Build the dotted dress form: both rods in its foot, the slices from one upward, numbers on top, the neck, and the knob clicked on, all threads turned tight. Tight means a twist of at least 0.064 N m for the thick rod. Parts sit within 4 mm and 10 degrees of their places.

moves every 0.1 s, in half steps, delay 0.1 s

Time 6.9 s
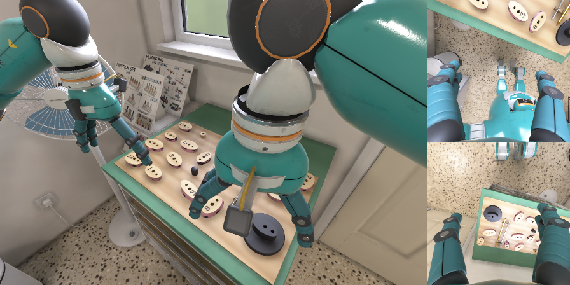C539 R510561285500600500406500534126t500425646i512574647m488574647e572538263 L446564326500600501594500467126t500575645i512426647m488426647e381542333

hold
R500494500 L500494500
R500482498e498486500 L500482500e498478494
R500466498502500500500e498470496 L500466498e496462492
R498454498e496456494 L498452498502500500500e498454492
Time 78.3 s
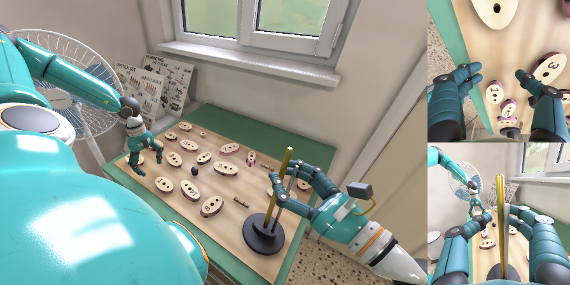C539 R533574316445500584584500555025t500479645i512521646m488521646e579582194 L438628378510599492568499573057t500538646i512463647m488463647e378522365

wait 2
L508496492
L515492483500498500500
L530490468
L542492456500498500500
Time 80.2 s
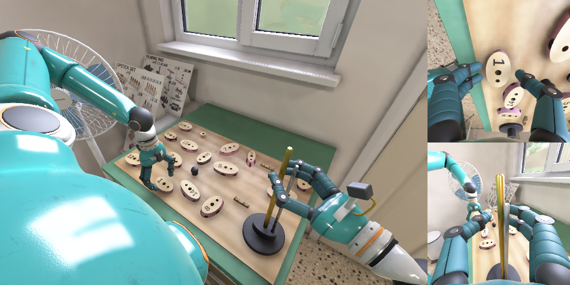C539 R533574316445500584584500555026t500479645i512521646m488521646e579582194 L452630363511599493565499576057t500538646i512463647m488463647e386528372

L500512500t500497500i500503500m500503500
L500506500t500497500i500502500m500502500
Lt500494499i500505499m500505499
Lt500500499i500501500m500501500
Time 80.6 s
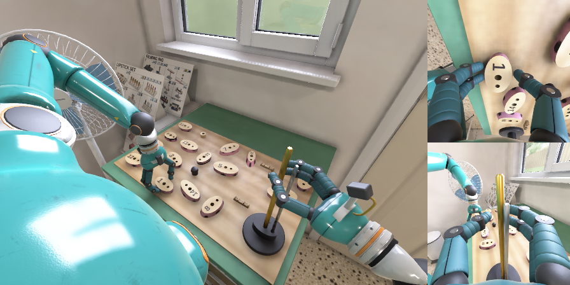C539 R533574316445500584584500555026t500479645i512521646m488521646e579582194 L452633363510599493565499576051t500534646i512466647m488466647e387530374

Lt500497500i500504500m500504500
Lt500496500i500505500m500505500
Li500505500
Lt500501500i500505500m500499500
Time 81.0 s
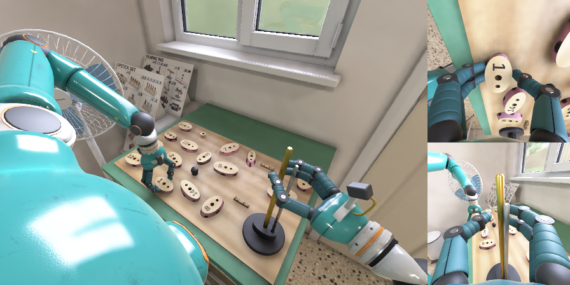C539 R533574316445500584584500555026t500479645i512521646m488521646e579582194 L452633363510599493565499576044t500531645i512470647m488469647e387530374

Lt500498500i500501500m500502500
Lt500494499i500503499m500504499
Lt500490498i500505499m500507499
R502500498 L500498500m500507499
R511504485498500500500 L504484498t500491498i500507499m500508499
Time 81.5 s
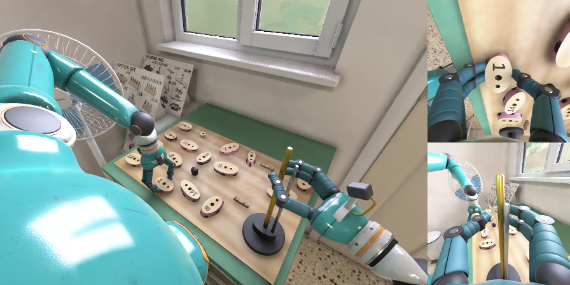C539 R533574316445500584584500555026t500479645i512521646m488521646e579582194 L452633363510599493565499576042t500530645i512472647m488470647e387530374

R523508471498500496500t500494500i500505500m500505500 L510466493
R537516470497492484500t500486500i500513500m500513500 L529440482m500508498
R547524482496480470500t500483500i500516500m500516500 L549418473
R555536513496468456500 L562410467500498498500
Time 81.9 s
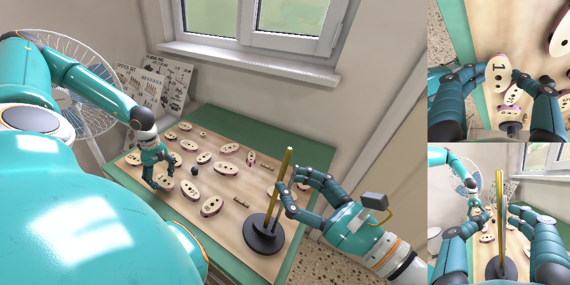C539 R539577311442507581581494558042t500470645i512529646m488529646e578582190 L457623360511599493565498576041t500530645i512472647m488470647e387527373

R554550543495460444500m500507500 L570410462
R553558561495456438500 L572408460498498500500
R551560567493456436500 L574406460498498500500e568488529
R549560568493456434500 L574406458500498500500e582482528
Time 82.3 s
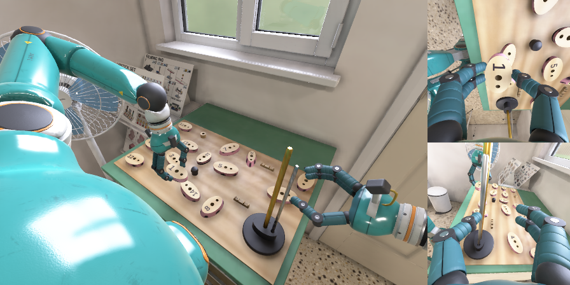C539 R549587318430532563556470577060t500461645i512538646m488538646e584580207 L470605353512599493564498577041t500530645i512472647m488470647e394527377

R547562568493458434500 L574406458500498500500e587482526
R548562570493458434500 L576404460
R546564570493456434500 L574406460498498498500
R544564568495456434500 L574406458500496498500
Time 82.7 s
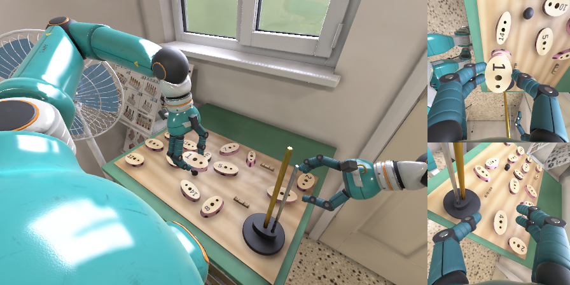C539 R562603334440572534502459591061t500461645i512538646m488538646e586569244 L488582343512599493563498578041t500530645i512472647m488470647e418521383

R542564568495456434500 L574404458
R541566566495458434500 L574406458500498500500
R539566566495458434500e449468597 L574410460e589452475
R537566566497458436500 L578416458500498498500
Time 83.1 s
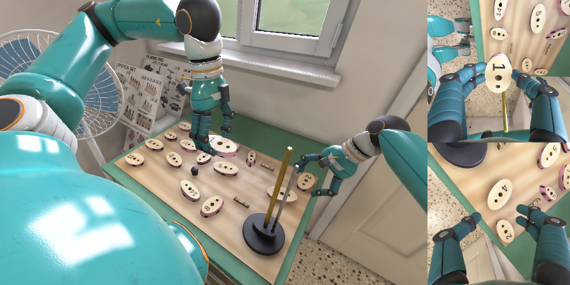C539 R571616346467593516460471587061t500461645i512538646m488538646e580563262 L502563335513599493561498579041t500530645i512472647m488470647e435515381

R535562558497462442500 L582432454
R526548543498472456500 L590460449500498498500
R515530527501482472500 L590486451
R507516514501492486500 L570500460500498498500
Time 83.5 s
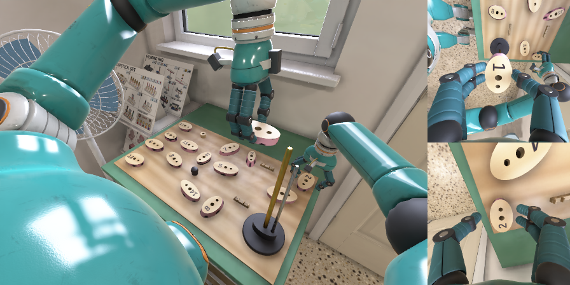C539 R579628358504600509430497571061t500461645i512538646m488538646e567560279 L521548325513599493560497580041t500530645i512472647m488470647e455506373

L545504476
R498502502502500498500 L521502489
L506502498
R500502500500500500500
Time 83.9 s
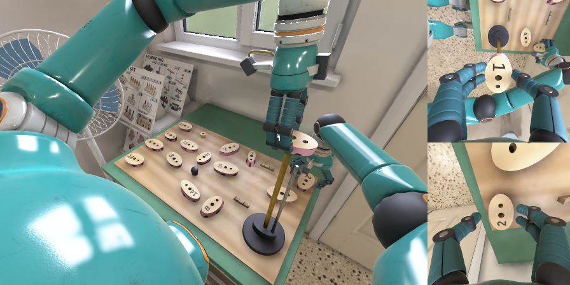C539 R580630360511599509427501568061t500461645i512538646m488538646e565561281 L532549319514599493559497581041t500530645i512472647m488470647e466506368

R500500500
hold
L500500502500504500500
L502502504502508502500
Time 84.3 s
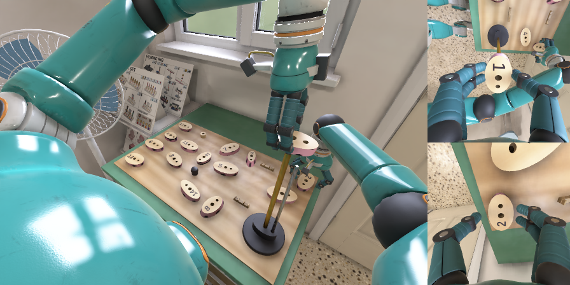C539 R580630360511599509427501568061t500461645i512538646m488538646e565561281 L532549319514599493559497581041t500530645i512472647m488470647e466506368

L502506504502510502500
L502510502502508502500
L500512502
L500514500
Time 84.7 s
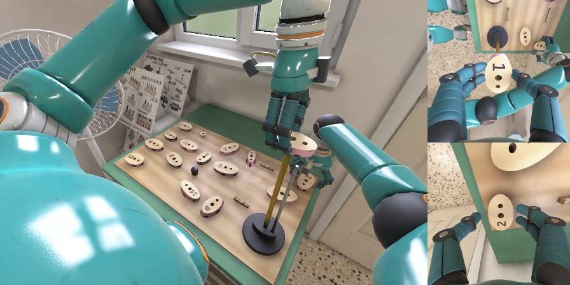C539 R580630360511599509427501568061t500461645i512538646m488538646e565561281 L532550319513599493564497577041t500530645i512472647m488470647e467507368

L500512500
L500508500
hold
hold
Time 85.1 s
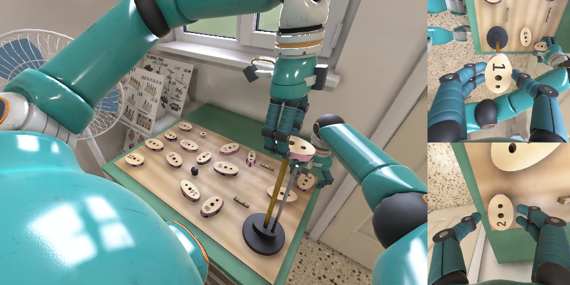C539 R580630360511599509427501568061t500461645i512538646m488538646e565561280 L532552319513599494564497577041t500530645i512472647m488470646e467508368

hold
L500512500
L500524500
L500534500
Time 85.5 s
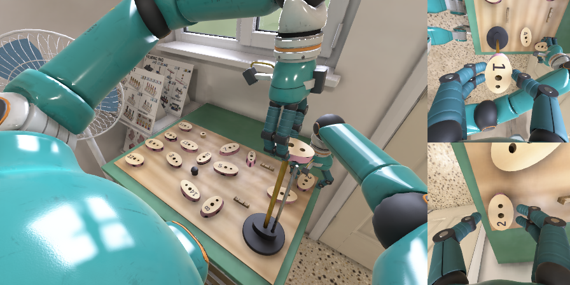C539 R580630360511599509427501568061t500461645i512538646m488538646e565561280 L532554319512599494564497577041t500530645i512472647m488470646e467509368

L500536500
L498528500
L500518500
hold
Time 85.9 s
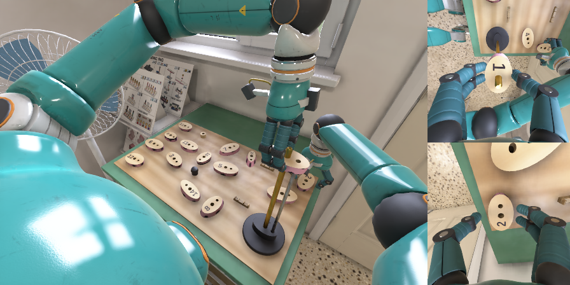C539 R580630360511599509427501568061t500461645i512538646m488538646e565561280 L532561319513599494564497577041t500530645i512472647m488470646e468512370

hold
hold
R498508502 L498514500500496498500
R496518504t500504500i500496500m500496500 L498528500498490496500e490506508
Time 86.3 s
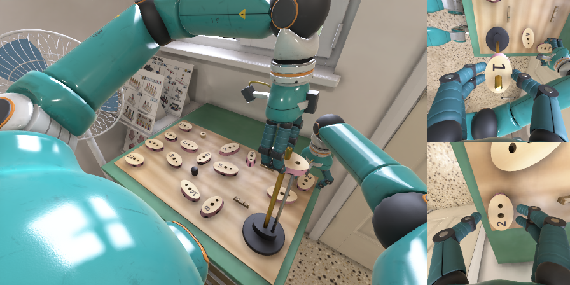C539 R580630360511599509427501568061t500461645i512538646m488538646e565561280 L532562319513599494564497577041t500530645i512472647m488470646e468512370

R496524504t500503500i500498500m500498500 L498538502491490488500
R498520502i500497500m500497500 L498540502485494481500
R500512502t500505500i500495500m500495500 L496540504481496475500
R502504500502500500500 L496540504479498473500
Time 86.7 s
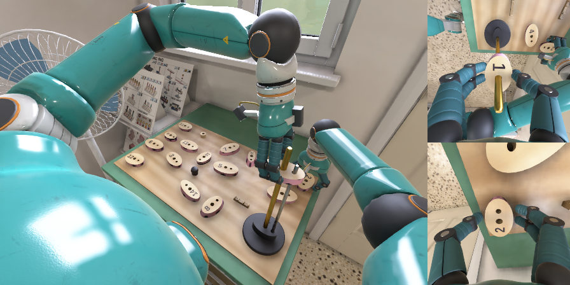C539 R580634360510599509427501568055t500463645i512535646m488536646e563563282 L532570320524596487559496581041t500530645i512472647m488470646e463517374

R500500500t500504500i500495500m500495500 L496554502483500481500
Rt500504500i500496500m500495500 L498572500489500489500
Rt500500501i500495500m500501500 L500586500496500494500
Rt500499500m500501500 L500594500e500548508
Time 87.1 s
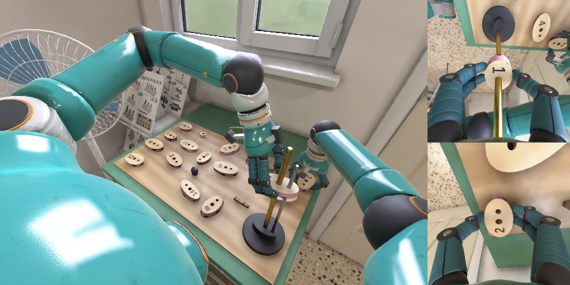C539 R580634360510599510427501568046t500468645i512530646m488532647e563563281 L532583320536591478558497582041t500530645i512473647m488470646e455528381

Ri500496500 L500598500e506548504
Rt500504499i500499500m500497500 L500598500e508554502
Rt500508498i500498499m500494499 L500600500e508560500
Rt500511498i500496499m500492499 L500596500e506560498
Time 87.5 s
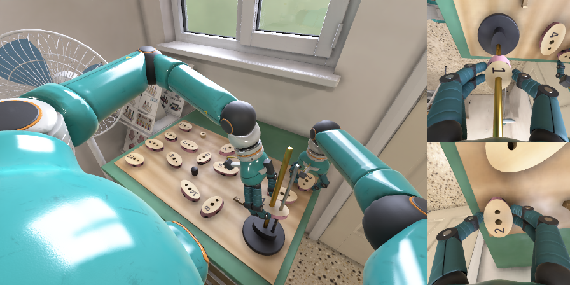C539 R580635360510599510427501568046t500467645i512528646m488532647e563563281 L532605320536591478558497581041t500530645i512473647m488470646e456539382

Ri500495499 L500586500e506554496
Ri500494499 L500568500t500493498i500505498m500505499e504542496
L500542500t500498500i500502500m500502500
L500520500t500501500i500499500m500499500
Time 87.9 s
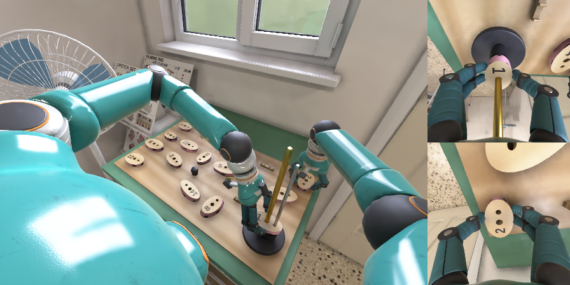C539 R580634360510599510427501568043t500469645i512528646m488532647e563563281 L532623320536591478558497581041t500530645i512473646m488470646e457551381

L500508500t500502500i500498500m500498500
Lt500503500i500496500m500497500
Lt500504500i500496500m500496500
Lt500505500i500494500m500496500
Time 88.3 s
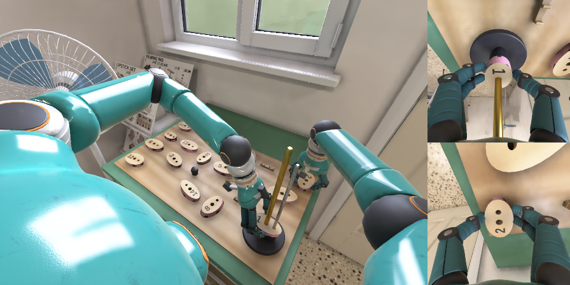C539 R580634360510599510427501568043t500469645i512528646m488532647e563563281 L532624320536591478558497581047t500533646i512470647m488468647e457553381

Li500495500
hold
R500498500 L498498502
R498484498500496500500 L487498511
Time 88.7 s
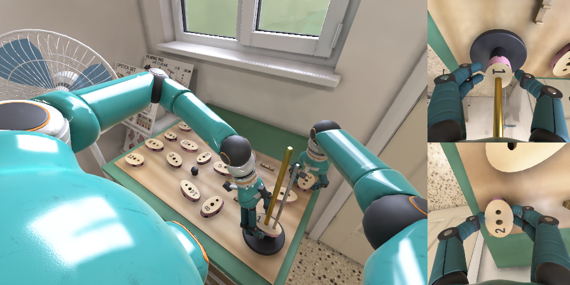C539 R580634360510599510427501568043t500469645i512528646m488532647e563563281 L532624320536591478558497582055t500537645i512465647m488465647e457553381

R494464494500492500500 L473498521t500504500i500496500m500496500
R485434485500480500500 L450498539502502500500
R475408473500464500500e552454459 L429496556502504502500m500496500e417470524
R466394464500452500500 L420496572504508504500i500498500e405460521
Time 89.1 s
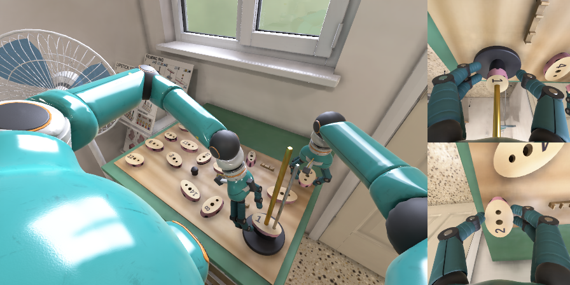C539 R577624358509599511419501559043t500469645i512528646m488532647e568560278 L524624327536591479559496581061t500540645i512462647m488461647e450551383

R460392456500446500500 L418498578504510506500t500501500e405460513
R460390456498444500500 L418502582506510508500
R460390456498446502500 L422502582507512510500
R460390458498446502500 L422502582507512510500
